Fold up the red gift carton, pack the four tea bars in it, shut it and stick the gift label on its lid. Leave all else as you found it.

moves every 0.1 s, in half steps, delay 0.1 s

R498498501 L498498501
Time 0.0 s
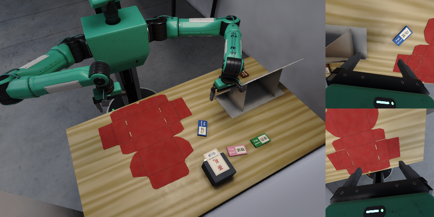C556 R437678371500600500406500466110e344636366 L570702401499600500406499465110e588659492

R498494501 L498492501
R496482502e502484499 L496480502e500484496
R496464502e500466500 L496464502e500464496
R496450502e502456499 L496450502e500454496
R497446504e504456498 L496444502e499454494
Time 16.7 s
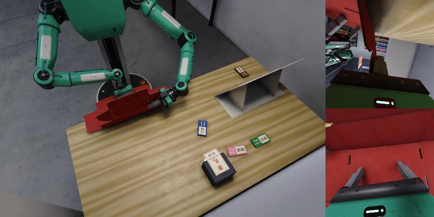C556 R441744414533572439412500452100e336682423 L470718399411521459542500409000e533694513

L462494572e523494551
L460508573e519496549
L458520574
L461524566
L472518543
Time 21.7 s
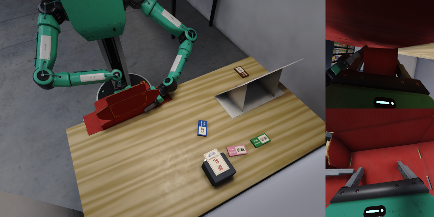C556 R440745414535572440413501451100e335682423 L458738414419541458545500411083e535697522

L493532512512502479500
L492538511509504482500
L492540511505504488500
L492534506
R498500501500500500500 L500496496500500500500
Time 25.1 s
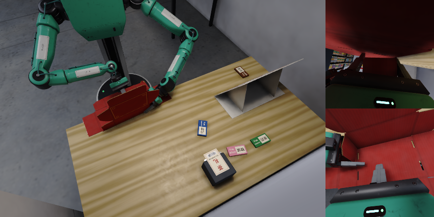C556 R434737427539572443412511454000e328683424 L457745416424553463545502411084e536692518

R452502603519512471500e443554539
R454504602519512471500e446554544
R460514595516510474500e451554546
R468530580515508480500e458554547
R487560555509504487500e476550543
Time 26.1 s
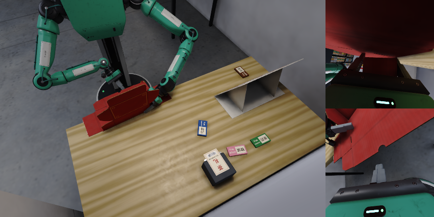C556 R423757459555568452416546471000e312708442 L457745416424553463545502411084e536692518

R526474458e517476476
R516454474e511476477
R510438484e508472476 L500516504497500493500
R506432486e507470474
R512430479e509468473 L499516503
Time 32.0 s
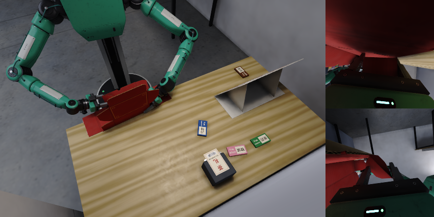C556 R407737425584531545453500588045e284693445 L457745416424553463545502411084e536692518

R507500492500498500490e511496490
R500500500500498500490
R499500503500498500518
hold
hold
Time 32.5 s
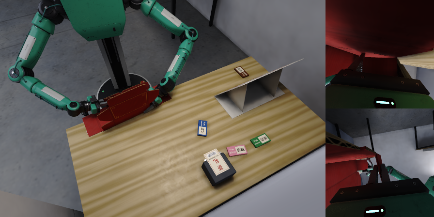C556 R409737422584531545453500588020e287693443 L457745416424553463545502411084e536692518

hold
R492496497
R460492477
R425488452501500497540
R419490424504500494540
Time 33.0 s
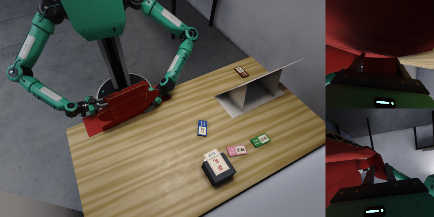C556 R404736419584531545453500588030e285692443 L457745416424553463545502411084e536692518

R438494408505500491540
R458498396506500490522
R474500391506504490500e563522474
R498500385503512492500e578530473
R522502385500518496500e586526471
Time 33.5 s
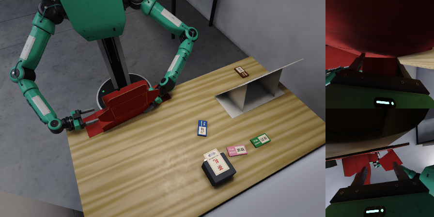C556 R391735393587522544454500589076e290693441 L457745416424553463545502411084e536692518

R539502383501524497500
R548504383500528500500
R551502386498530501500
R552502397499526503500
R557502430499520503500
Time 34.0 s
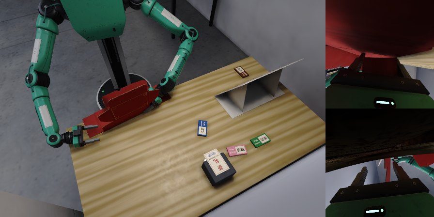C556 R401736364595520525475500597076e313696433 L457745416424553463545502411084e536692518

R565502464498512501500
R568504489
R562502508500502500500
R516502548501494502500
R470502584500484500500
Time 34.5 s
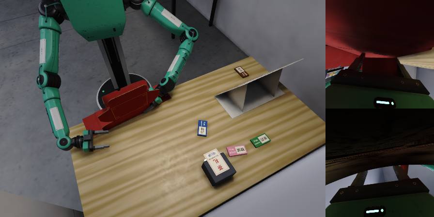C556 R416737358596521519481500598076e331694429 L457745416424553463545502411084e536692518

R461500590500474500500
R487498579500468500500
R515498568500466500500
R529500559502468499500
R534500548500480500500
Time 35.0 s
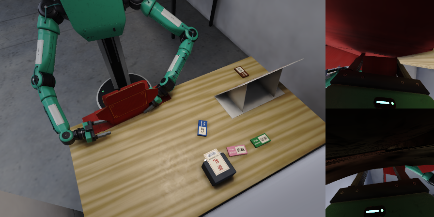C556 R413737378589521541458500591075e320698433 L457745416424553463545502411084e536692518

R536500538500492500500
R536500529
R540498523
R541498520
R536498520500500500460
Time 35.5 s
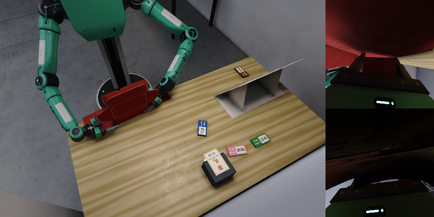C556 R423737386586521547452500588075e324700434 L457745416424553463545502411084e536692518

R523498515500500500460e508498498
R511500508500502500460
R501498502500502500460
R498498501500500500474
R498500501
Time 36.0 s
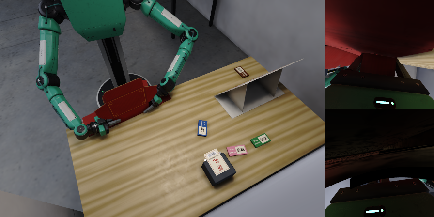C556 R427737389586521546453500588008e325701434 L457745416424553463545502411084e536692518

R500500500500500500523
hold
hold
hold
R493498499
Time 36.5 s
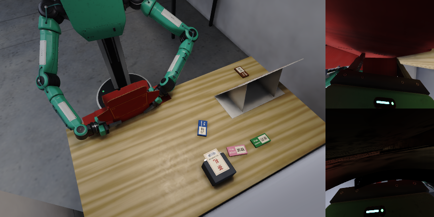C556 R427737389586521547452500588031e325701434 L457745416424553463545502411084e536692518

R460492482498500501500
R423486466496502502540
R407482474486512507540
R413482500473520513540
R425482525461528517528e346476544
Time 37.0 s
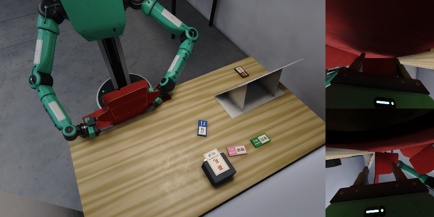C556 R413735384588527540457505590071e315699434 L457745415424553463545502411084e536692518

R437482540456532519500
R439480548451536524500
R433478550446540526500
R440482547451536522500e390414540
R458490536462526514500e432430524
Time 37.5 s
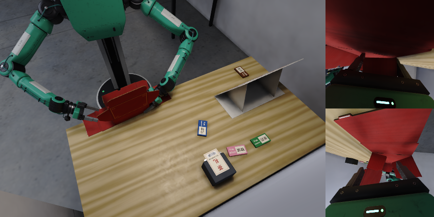C556 R395730394585553494482539590095e276687447 L457745416424553463545502411084e536692518

R471500527474520510500e460462519
R474506528477516511500e472496529
R475510530477516511500e474532548
R473518531474520510500e481558562
R472530534472522511500e486570571
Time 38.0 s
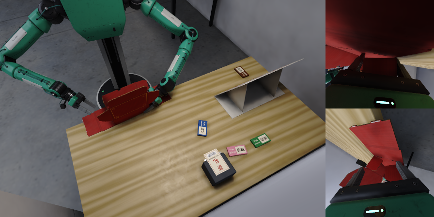C556 R386731401576556466492559580095e263680456 L457745416424553463545502411084e536692518

R473534535470522512500
R472540538469524513500
R467546543465526515500
R463552547464528517500
R463560547462528518500
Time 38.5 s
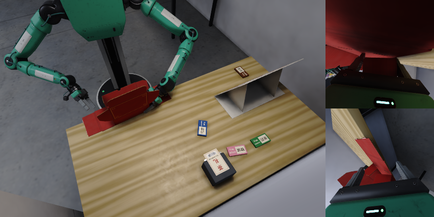C556 R378742412559551437499578562095e260699477 L457745416424553463545502411084e536692518

R469572542465526515500
R483588524476518510500e559586631
R500590500489510505500e575578608
R514568473e577566563
R523540456e568552520
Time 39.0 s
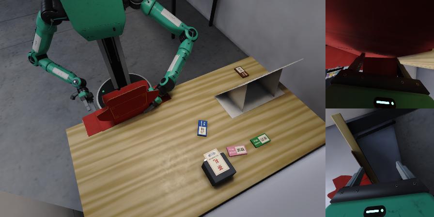C556 R373762417544541420500589545095e271720510 L457745416424553463545502411084e536692518

R528516444e560540491
R529502446e552532479
R519496466e532518482
R507498488e512506492
hold
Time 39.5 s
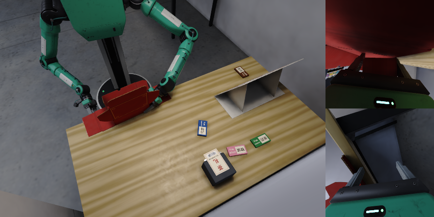C556 R379765406543541420500589545095e285730510 L457745416424553463545502411084e536692518

hold
R500474504504502500500e496498495 L499518503497500493495
R502448508511502499500e487492486 L500520504
R503436510515502499500
R503436512518504500500
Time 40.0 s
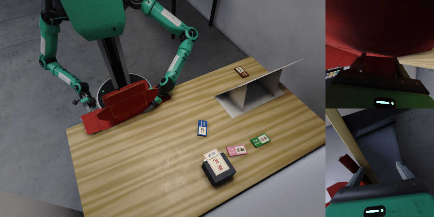C556 R379758407543544421501587549095e284729510 L457745416424553463545502411080e536692518

R504438513521506501500
R507438514521506501500e496492455
R510440515521506501500e504496454
R515440517522506500500e516502455
R521442521522506500500e533510457
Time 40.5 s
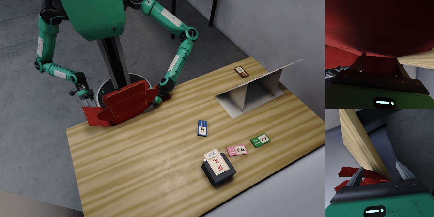C556 R381743411538558428503577564095e282727500 L457745416424553463545502411079e536692518

R529446524521508501500e547518459
R534450524519506502500
R538452524514504502500
R545460520508502503500
R553468517503498505490e565516464
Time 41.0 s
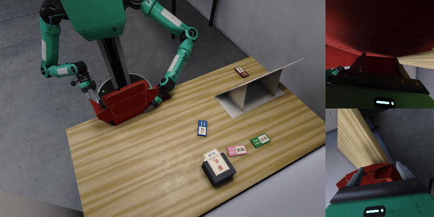C556 R389730417534570437505565575095e294731490 L457745416424553463545502411079e536692518

R559476507498496505500e563512460
R561482497498494505500e563508460
R560486491495490509500e558502459
R555490489492482515490e544494454
R543498492487472524500e518486451
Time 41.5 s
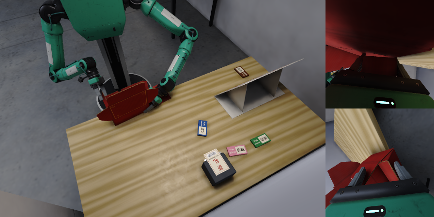C556 R404725418533571438496567574076e310734481 L457745416424553463545502411080e536692518

R529506495484464530500e496478451 L499520503
R517512498483460533500e479472452
R509518500482458536500
R504526505482458536500
R501530506482458536500
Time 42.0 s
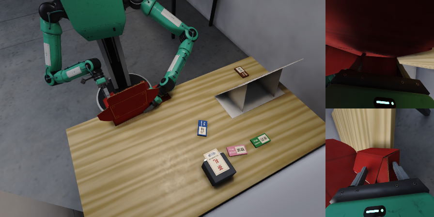C556 R410727417533571437455570555075e310728469 L457745416424553463545502411079e536692518

R495532503486458536500 L500520504
R488530499489460537520e466462463
R481518494492460537500e467456454
R479504488494458538500
R482496482500456536500
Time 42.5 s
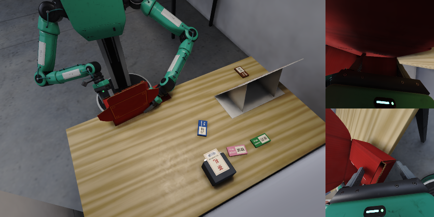C556 R408733417532574441419554524096e302719460 L457745416424553463545502411080e536692518

R490494476503454534500
R497492470504452531500
R501492466506452530500
R505492464509450527500e505442446
R511494463510450524480e512444447
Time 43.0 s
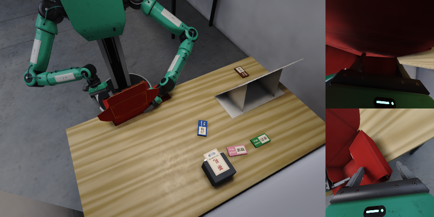C556 R406731410532584456405529486095e299706446 L457745416424553463545502411080e536692518

R518496464510450522500
R524498466513452523471
R530498470514466529500
R532498474512482534500
R523496484508494525500
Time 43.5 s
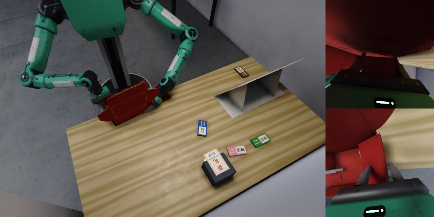C556 R412730402526594478413512452056e307694434 L457745416424553463545502411080e536692518

hold
R500500500
hold
hold
R513512489496500506500
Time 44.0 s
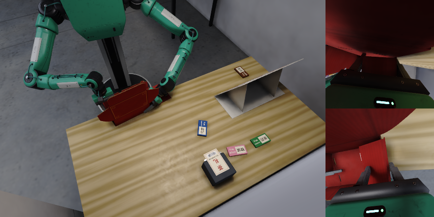C556 R415729401518596481413507451056e315692430 L457745416424553463545502411080e536692518

R521526479493500512495
R519534475
R512536479
R506538479498500501500
R500536482498500501490
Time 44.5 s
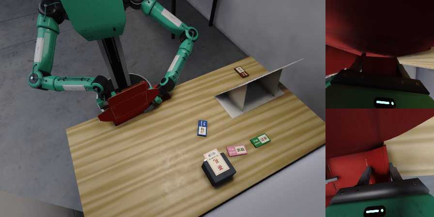C556 R418736397513597478413500451051e321692429 L457745416424553463545502411080e536692518

R496528487500500500491
R492524493500500500490
R488516493500500500489
R488512495500500500490
R486510494498500501490
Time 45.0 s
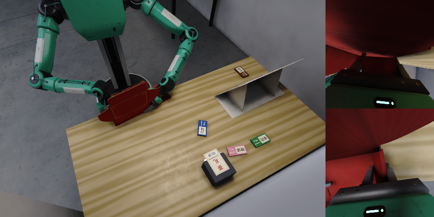C556 R417741394513597478413501451030e321694430 L457745416424553463545502411080e536692518

R486506494499500503490
R487504495499502503473
R489500496
hold
hold
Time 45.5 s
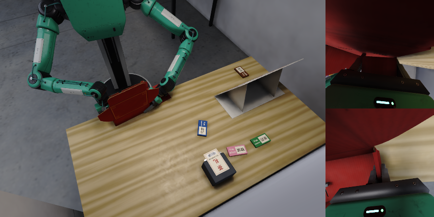C556 R415741392514597478413501451010e319694431 L457745416424553463545502411079e536692518

R501496502
R501492502
hold
hold
hold
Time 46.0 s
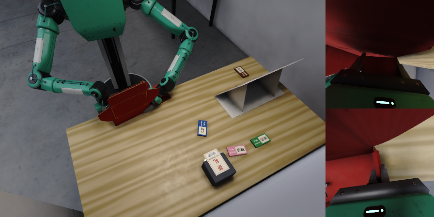C556 R415741392513597477413500451008e319694430 L457745416424553463545502411079e536692518

R501496502
R501498502497500499509
R501510502488500493500
R501524502478500486500e470516517
R500524504472500484509
R500522504474500488500
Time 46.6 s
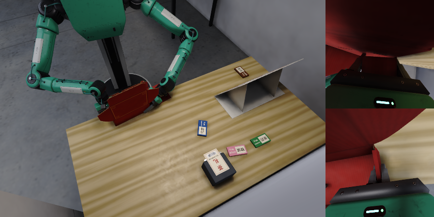C556 R415742392519593468413500451010e316695432 L457745416424553463545502411080e536692518

R500518504480500492500
R500522504488500493500
R500532504
R500538504492500497510
R499538507
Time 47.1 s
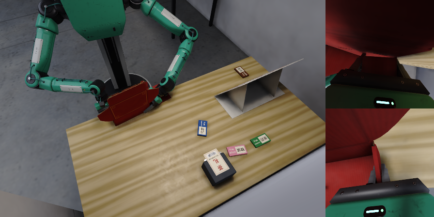C556 R415743392523588459413500451020e312697434 L457745416424553463545502411080e536692518

R498536505
hold
hold
R497534504490502498497
R497534504490502498496
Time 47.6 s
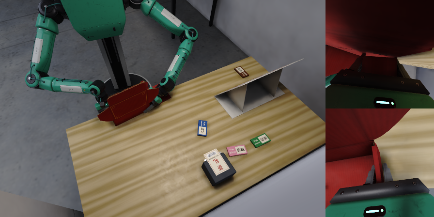C556 R415744392524589460413501450020e312697434 L457745416424553463545502411080e536692518

hold
R497534504489502496497
hold
R497534504490502498497
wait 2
R497534504490502498496
R497534504490502498509
hold
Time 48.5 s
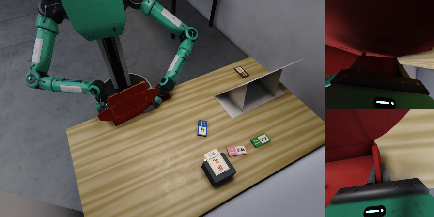C556 R415744392524589460413501450013e312697434 L457745416424553463545502411080e536692518

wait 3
R497538504
R497544504490502498490
hold
R497544504490502498510
R500544504490500498504
R500544504491500495497
R499542503489500496497
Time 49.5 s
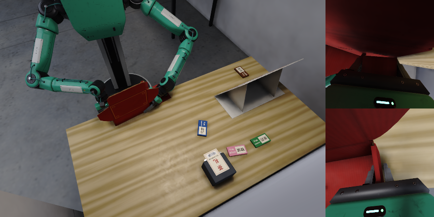C556 R415744392523589460413501451023e312698434 L457745416424553462545502411080e536692518

R499542503490502498497
R499542503490502498497
R499542503489502496497
R499542503488502497497
R498542501488502497497
